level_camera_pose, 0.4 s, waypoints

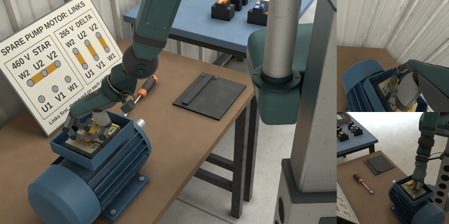R -228 663 708, -13 98 -16, -99 -11 12, 4, tips 16 33 105, 21 61 108, 7 45 70. Base. Camera 868, -4 64 77, 100 6 0
R443666427487598484401489512004t500500500i500500500m500500500 B500500500

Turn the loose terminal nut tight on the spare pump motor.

R443666427487598484401489512001t496508499i504490498m500500499
